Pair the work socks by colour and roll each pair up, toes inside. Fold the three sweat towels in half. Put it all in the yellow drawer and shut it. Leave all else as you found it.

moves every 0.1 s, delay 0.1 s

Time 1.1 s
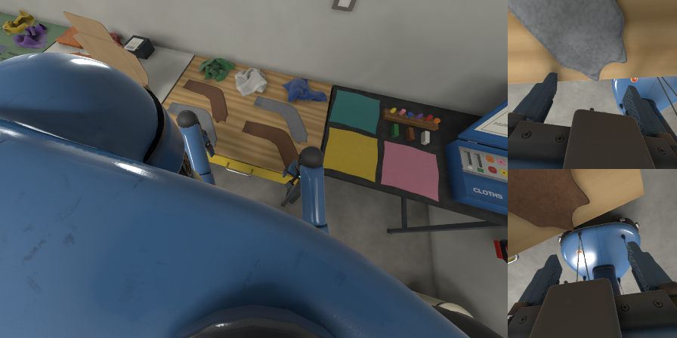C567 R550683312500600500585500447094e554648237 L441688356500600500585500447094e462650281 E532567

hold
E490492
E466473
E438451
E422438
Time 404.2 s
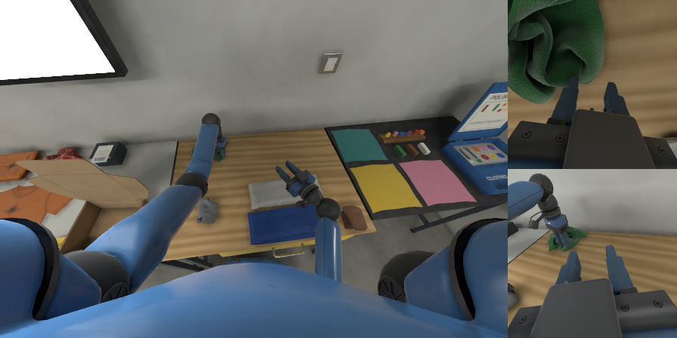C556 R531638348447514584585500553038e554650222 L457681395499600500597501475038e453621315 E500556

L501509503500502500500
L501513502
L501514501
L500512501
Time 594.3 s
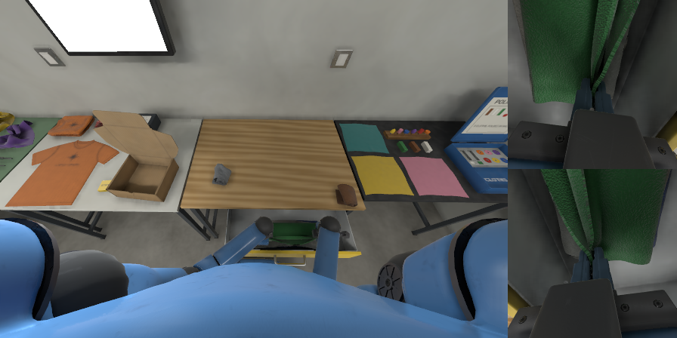C556 R586731297511599499501501600008e549651227 L513732298499600500500500400008e453653249 E500556

R500499499500500501522 L499499499499500500522
R501498498499500499500 L499498497
R500497496498500499526 L500498495498500500524
R500497494497500499500 L501496495497500500500
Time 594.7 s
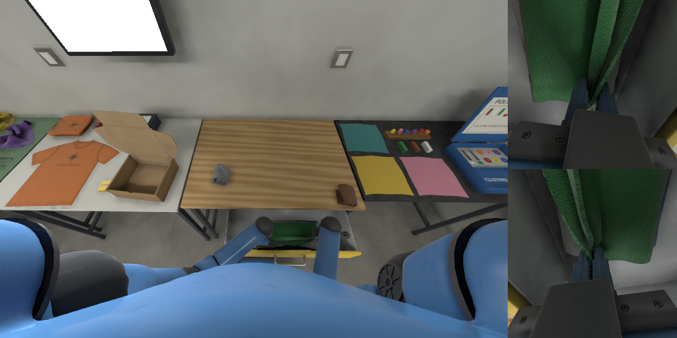C556 R586730297511599498501502600020e549651227 L513731297499600499499499400031e453653249 E500556

R500496493497500499500 L500495494
R500494494498500499500 L500494494498500500500
R500492494498500499500 L500493494
R500490495498499499500 L500490495498500500500
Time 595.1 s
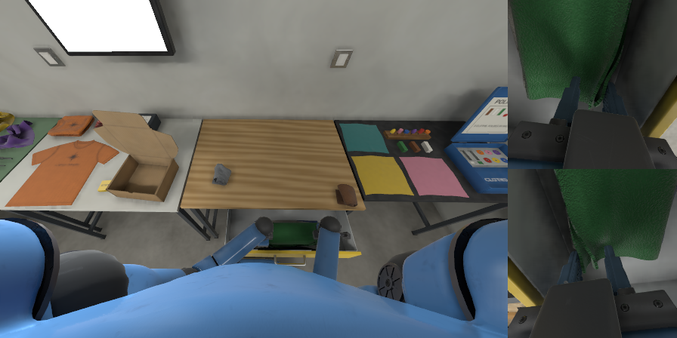C556 R586728294513599495501505600034e548651225 L513729294499600495500495400034e452653248 E500556

R500489496499499498500 L500489495
R499486498501500498500 L500486498501500500500
R499483501503500498503 L500483500503500500503
R500480504504500497500 L500480503504500500503
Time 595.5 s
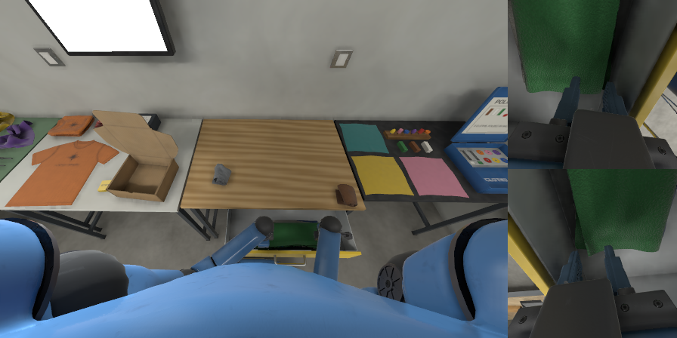C556 R586723292515599494501506600034e548650223 L513724293499600495499495400034e451653247 E500556

R500479506505500496500 L500479506505500500503
R500487504 L500487505504500500503
R500496502 L500496502501500501503
hold
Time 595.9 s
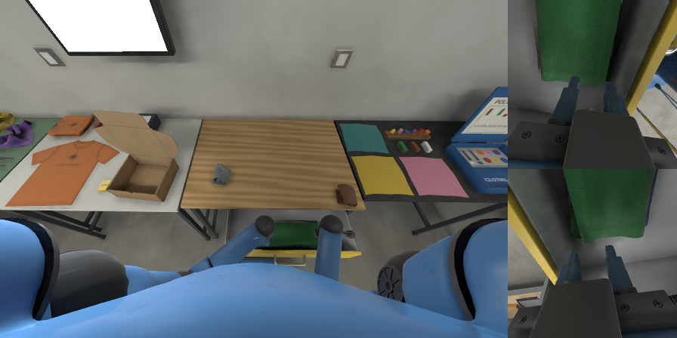C556 R586716294520598500501500600037e548649220 L513717295500600501499501400037e450653246 E500556

R500500500501500500500
R500500500
hold
hold
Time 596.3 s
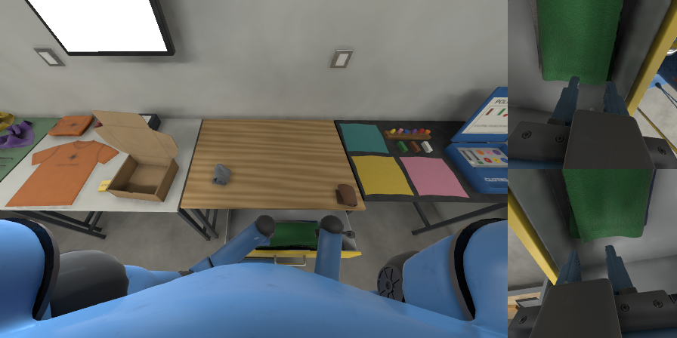C556 R586716294520598501501499600037e547649219 L513717295499600501499501400037e450653246 E500556

R500490503501503500503 L498489502502498499503
R500478507504506500510 L496477506504495499510
R501468511506508500500 L494467510506492499500
R502463513507511501510 L492462513508489498516
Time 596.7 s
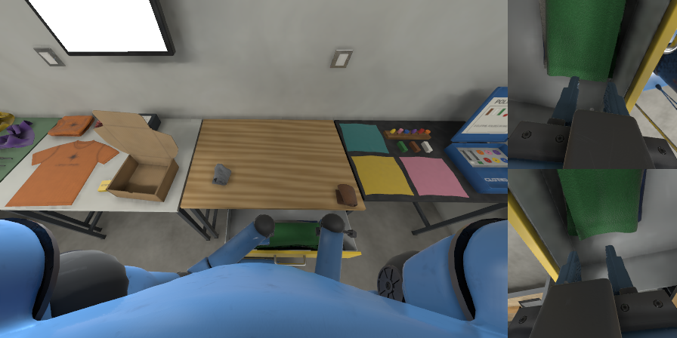C556 R586711296520598503505496600044e547649219 L512712296500600504503504400037e448653245 E500556

R502466515508513501500 L489465515508487498500
R503472515509513501505 L487470517507486498505
R506477515508513502500 L485475519506485497500
R509480515508514503505 L482478521506484497505
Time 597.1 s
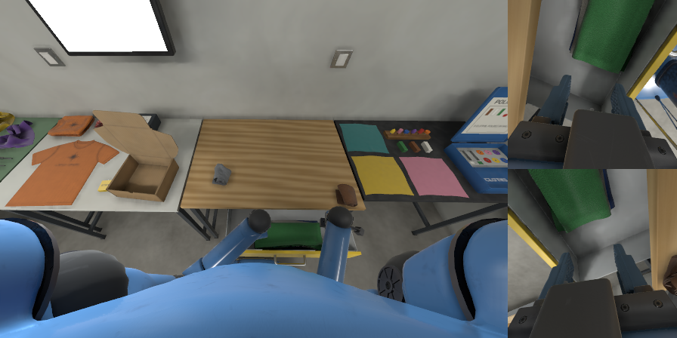C556 R587696302520597511523484596059e548650222 L508696303501599516522515404058e446653244 E500556

R511482516508515502500 L480481522506484497500
R513484516508515502505 L479483523506484497505
R514485516508514502500 L479484524506484497500
R514487516508514502505 L478485526505484497505
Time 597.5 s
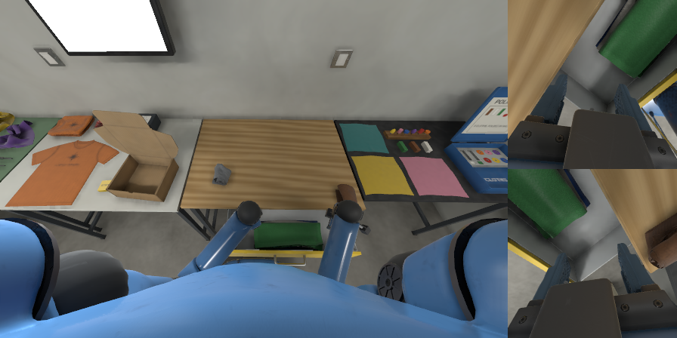C556 R592688309520596519545474586069e549651228 L499687313502597525546521414068e446653242 E500556

R515489516507515503500 L478486527503484497500
R515490516505515505505 L478488527502484496505
R515490517504515505500 L477488528501484496500
R516490517503515505505 L475489530499483496505
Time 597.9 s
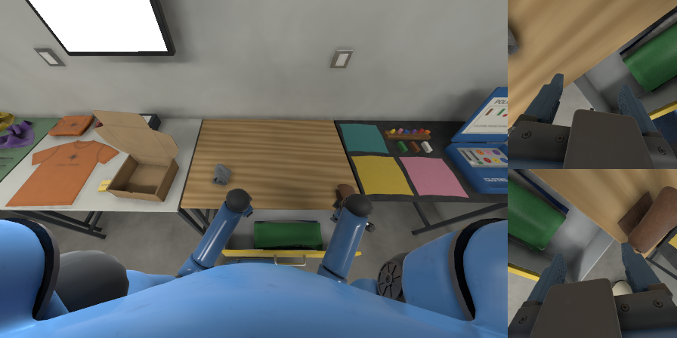C556 R599683316520595524564469570079e552653235 L489681324500595530567522429078e448653245 E500556

R517491517503515506500 L475490531498483496500
R518492518503515506505 L476491532498483496505
R518494517503515505500 L477492532499484497500
R517496516503515505500 L477494532499484497503
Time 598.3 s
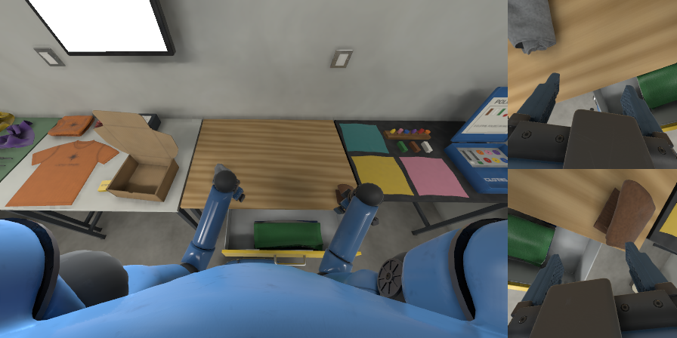C556 R606679324517595525581472551089e558653247 L478677338499596527584515449088e452653254 E500556

R516498515503515506500 L479496531499484496500
R516499515502515506504 L481498531498484496500
R516500514501515507500 L483500531498485496500
R516501514501515507500 L484501531499486496500
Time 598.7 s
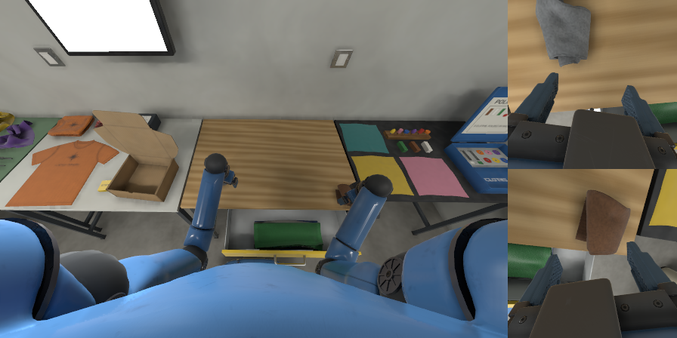C556 R614678331514596525593478530093e564652256 L469675352499597524595509471091e454651267 E500556

R515502514501515507500 L485501530498486497500
R514502512501515507500 L486501528498486497503
R512502509501512506500 L489501523499489497500
R508502506501508504500 L493501516500492498500
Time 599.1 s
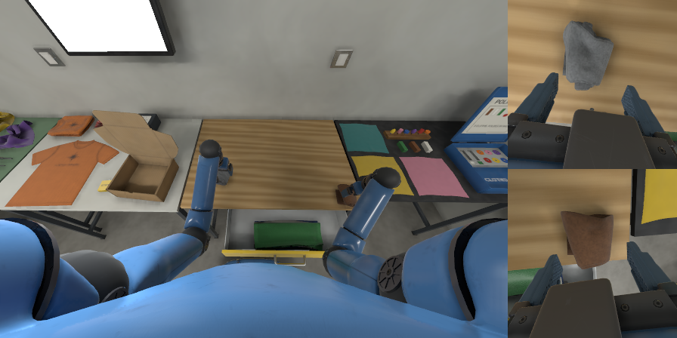C556 R620679337509597523599489507093e571650264 L462676366499598521600503492091e453647279 E500556

R504501503 L497500507500496499500
R501500500500501500500 L499500501
hold
hold
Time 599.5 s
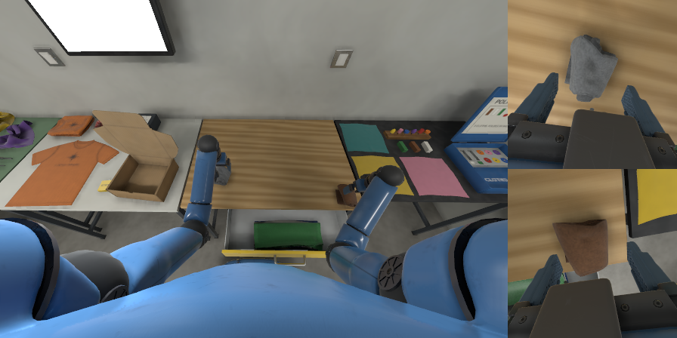C556 R623680339507597523600493499093e573649266 L460676370500598520600501499091e453645283 E500556

hold
hold
hold
R499503501498499502500 L500504501498501502500
R498506502496499505500 L500510502496502503500
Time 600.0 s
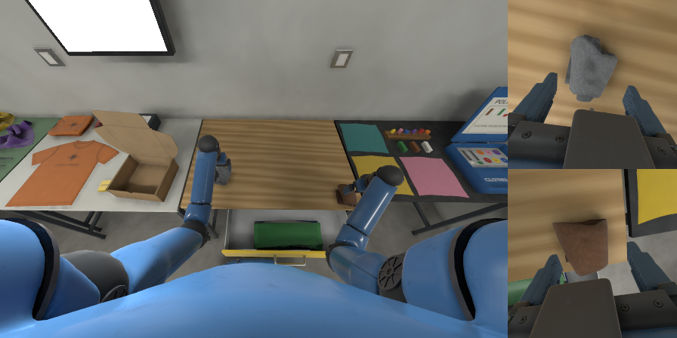C556 R623680339507597523600493499093e573649266 L460676370499598520600501499094e453645283 E500556

R498509504494498508500 L501515504494502505500
R498511505492497510500 L500518504492503506500
R498512503492497511500 L500518503491503506500
R497512502493498510500 L499518502492502506500
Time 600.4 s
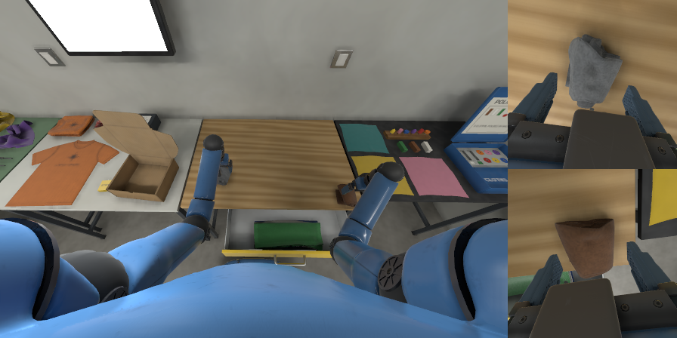C556 R622684340496599514600504503093e577647271 L460683372493599511600507495094e454643288 E500556

R498512501495499505500 L499516501496502504500
R499513501 L499515500499501501500
R499513501 L499514500500500500500
R498513500 L499514500
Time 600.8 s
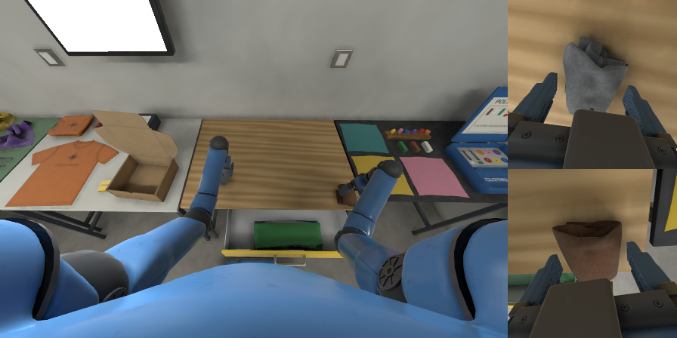C556 R621690341486599507599513504093e580645275 L460690372487599504599513492094e456641291 E500556

R499513501 L499513501
R499514501 L499512500
R499511501 L499509500
R499507499 L499506500
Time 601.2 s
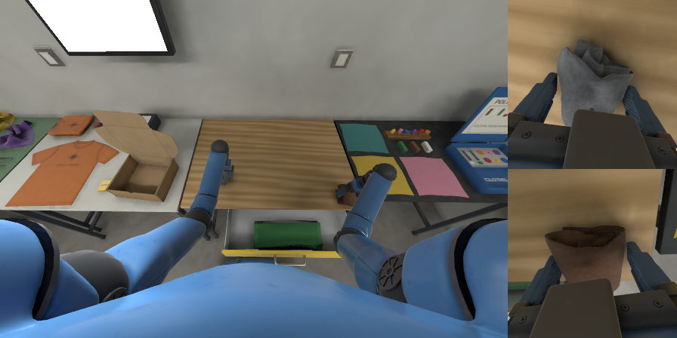C556 R620696342487599507599513504093e580645275 L460696372487599504599513492094e456641291 E500556

hold
hold
R500500500
hold
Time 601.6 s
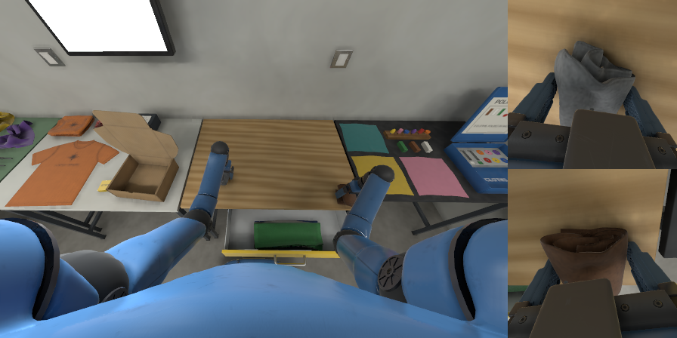C556 R620698342487599507599513504093e580645274 L460698373487599504599513492094e455641291 E500556

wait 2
R500499500500500500497 L500500500500500500497
R500500500
L500500500
hold
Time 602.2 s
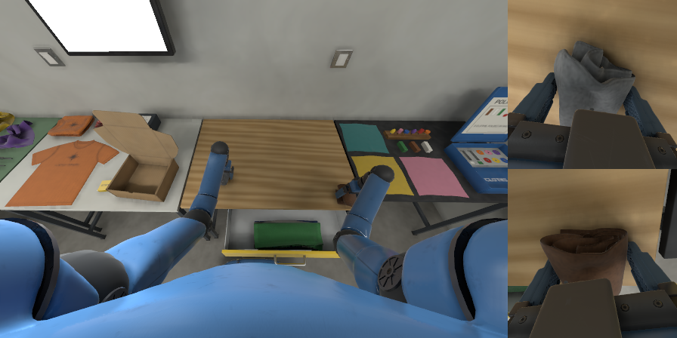C556 R620698342487599507599513504093e580645275 L460698373487599504599513492094e455641291 E500556

L500500500500500500497
R500500499500500500497 L500500499500500500497
hold
R500499500500500500497 L500500500500500500497
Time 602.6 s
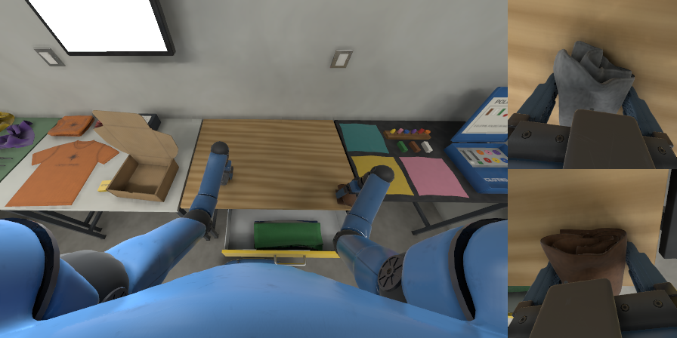C556 R620698341487599507599513504087e579645274 L460698372487599504599513492088e455641291 E500556

hold
L500499500500500500497
hold
hold
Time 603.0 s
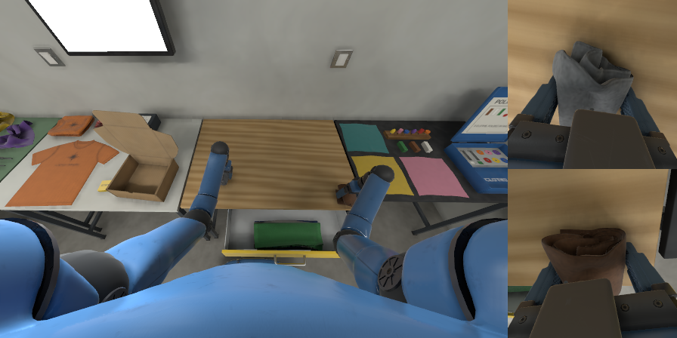C556 R620698342487599507599513504084e579645274 L460698373487599504599513492082e455641291 E500556

R500500500500500500497 L500500500500500500497
hold
R500500500500500500497 L500500500500500500497
hold
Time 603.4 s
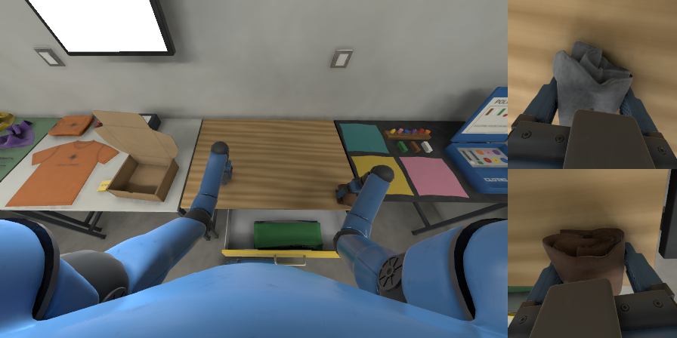C556 R620698342487599507599513504078e580645275 L460698373487599504599513492076e455641291 E500556

R500500499500500500497 L500500500500500500497
hold
R500500500500500500497
hold
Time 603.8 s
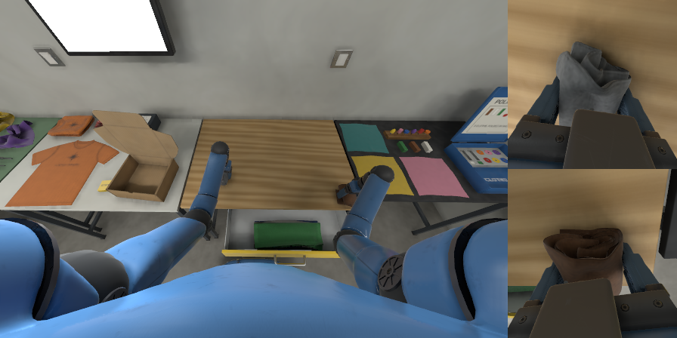C556 R620698342487599507599513504072e579645275 L460698373487599504599513492073e456641291 E500556

hold
R500500500500500500497 L500500499500500500497
hold
R500500499500500500497 L500500500500500500497
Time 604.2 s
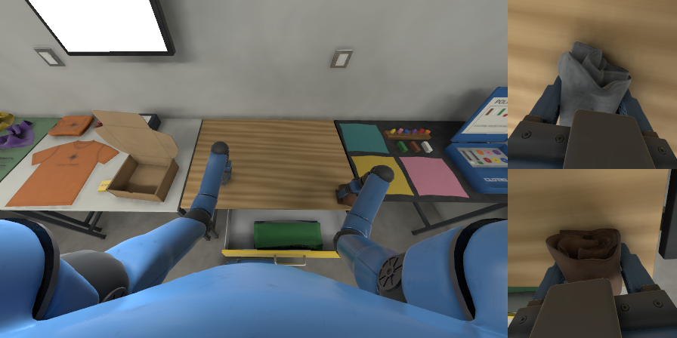C556 R620698342487599507599513504069e580645275 L460698372487599504599513492070e455641291 E500556

hold
R499500500500500500497 L500500500500500500497
hold
R500500500500500500497 L499500500500500500497
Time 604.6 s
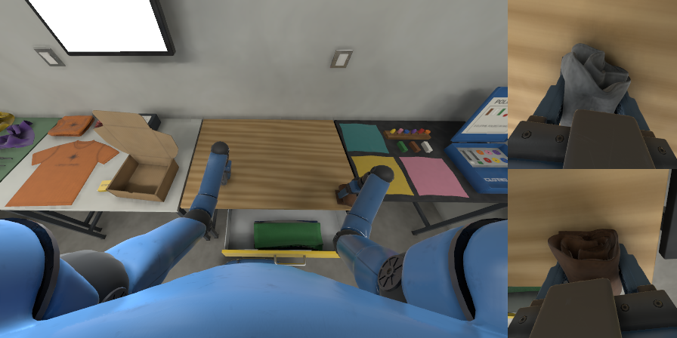C556 R620698342487599507599513504063e579645275 L460698373487599504599513492064e455641291 E500556

hold
hold
hold
R500499500500500501497 L500500500500500500497
hold
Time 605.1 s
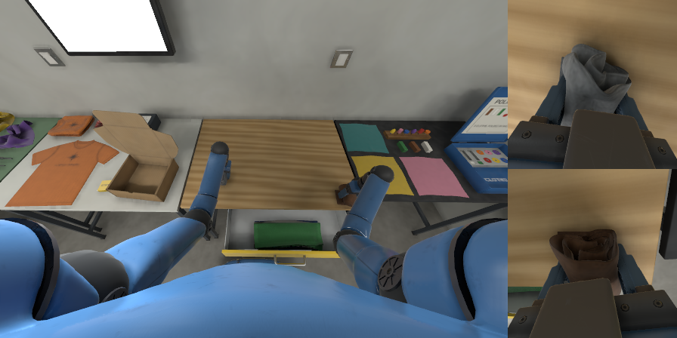C556 R620698342486599507599513504057e580645275 L459698373487599504599513492059e455641291 E500556

R500500500500500500497 L500500499500500500497
hold
R499500499500500500497 L500500500500500500497
hold
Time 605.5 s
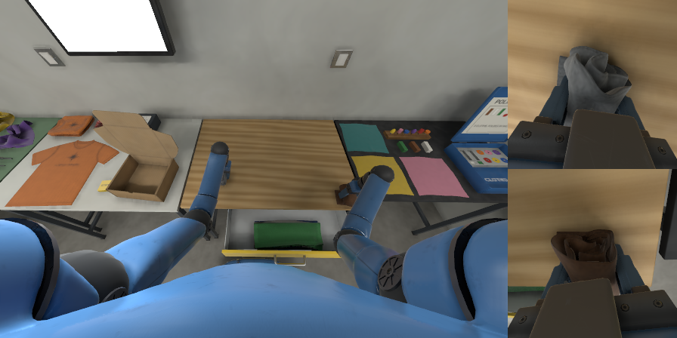C556 R620698342486599507599514504054e580645275 L459698372488599504599513492056e455641291 E500556

R500500500 L500500500500500500497
hold
hold
hold
hold
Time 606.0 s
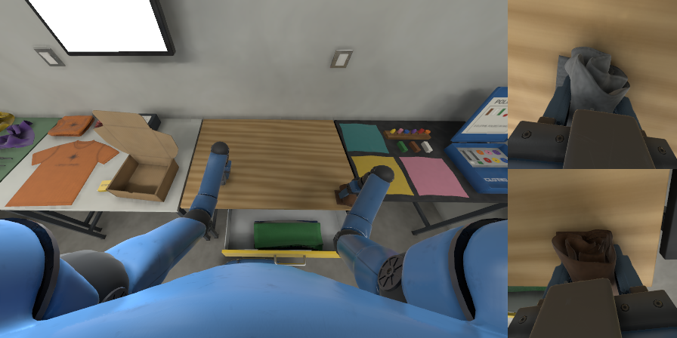C556 R620698342486599507599514504052e580645275 L460699373488599504599513492050e455641291 E500556

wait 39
R500500500500500500497 L500500500500500500497
hold
hold
hold
R500500500500500500497 L500500500500500500497
hold
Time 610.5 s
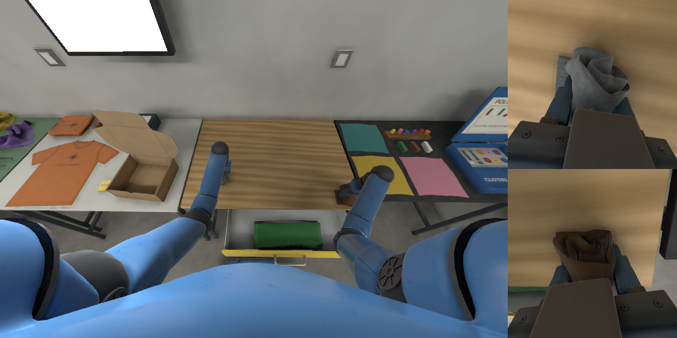C556 R620698342486599507599514504046e580645275 L460699373488599504599513492045e455641291 E500556

R500500500500500500497 L500500500500500500497
hold
R500500500501500500497 L500500500500500500497
hold
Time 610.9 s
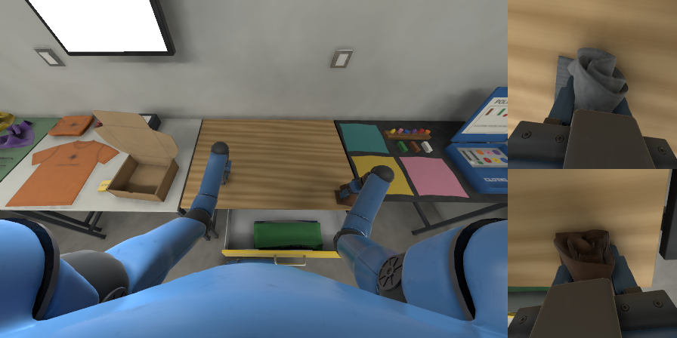C556 R620698342486599507599514504041e580645275 L460699373488599504599513492040e455641291 E500556

R499500499500500500497
hold
hold
R500500500500500500497 L499500500500500500497
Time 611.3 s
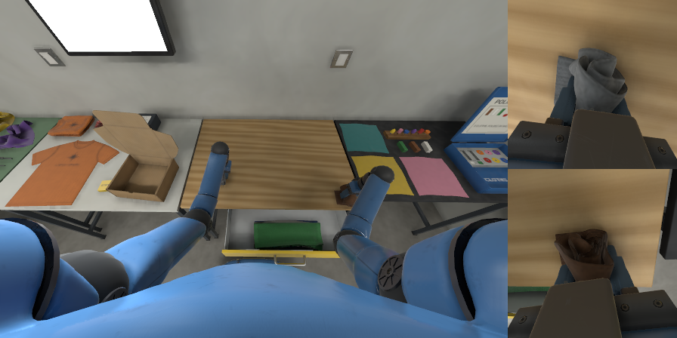C556 R620698342486599507599514504039e579645274 L460699373488599504599513492040e456641291 E500556

hold
R500501500500500500497 L500500499500500500497
hold
R500500500500500500497 L500501500500500500497
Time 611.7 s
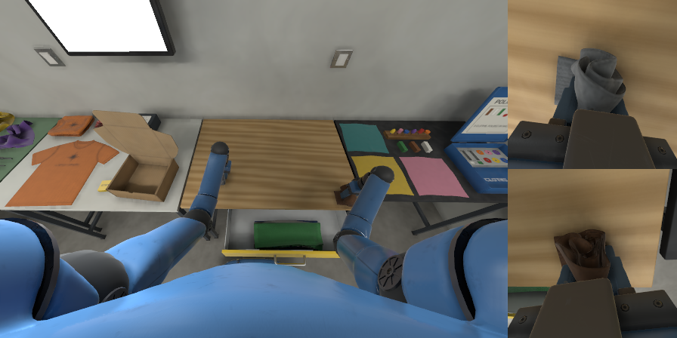C556 R620699342486599507599514504034e580645274 L460699372488599504599513492035e455641291 E500556

hold
R500500500500500500497 L500500500500500500497
hold
L500500500500500500497
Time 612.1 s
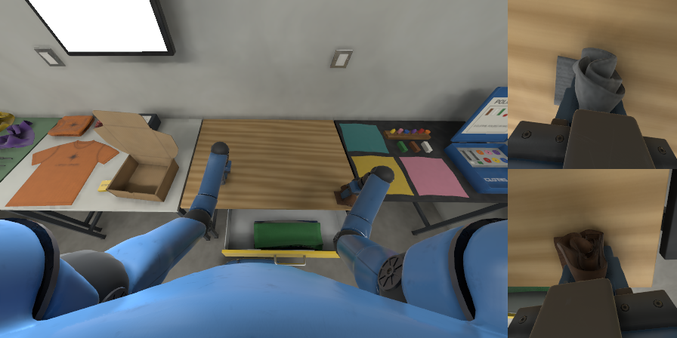C556 R620698342486599507599514504031e580645274 L460699373488599504599513492031e455641291 E500556

R500500500500500500497
L500500500500500500497
R500500500500500500497
L500501500500500500497
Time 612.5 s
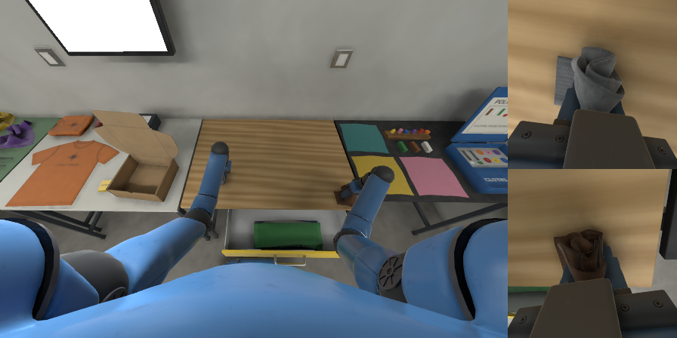C556 R620698342486599507599514504028e580645274 L460699373488599504599513492028e455641291 E500556

R500501500500500500497
L500500500500500500497
R499500500500500500497
L500500500500500500497
R500501500500500500497
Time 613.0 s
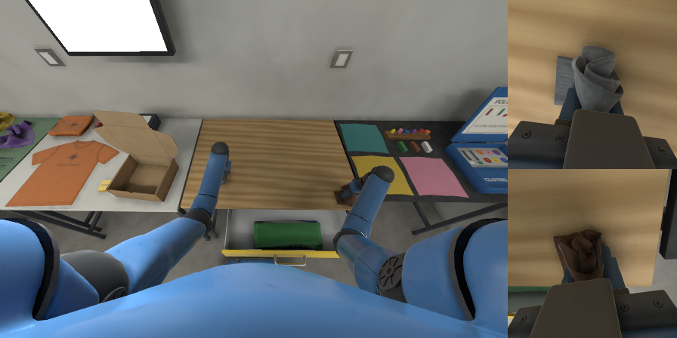C556 R620698342486599507599514504025e580645274 L460699372487599504599513492026e456641291 E500556

L500501500500500500497
R500500500500500500497
L500500500500500500497
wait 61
R498493501501500498500 L498492501501501499500
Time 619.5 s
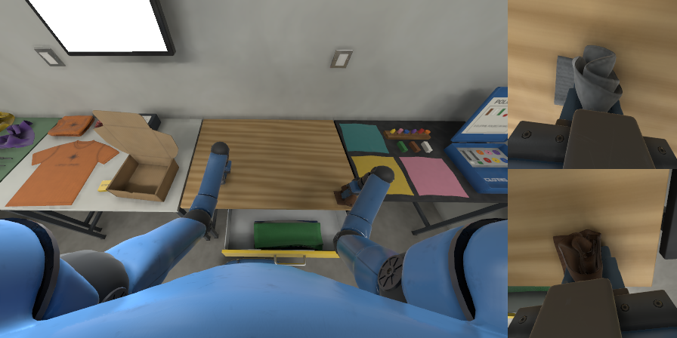C556 R620698342486599507599514504025e580645274 L460699372487599504599513492025e456641291 E500556

R496484501503500496500 L496483500503502498500
R494476500506500494497 L496476499504503496497
R493471499508500492500 L497471497505504496500
R491472497507501492500 L500471493506508498500
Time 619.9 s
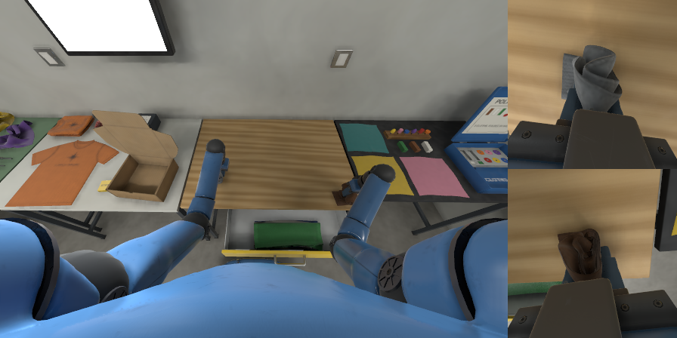C556 R618690341493599514600506505024e576647271 L458690372492599509599509489024e454642288 E500556

R491476495506501493500 L503476489506513500497
R491479494506500494500 L506479486505515501500
R491482493505500494497 L509481482505515502497
R491487491505501493500 L510486480506515502500
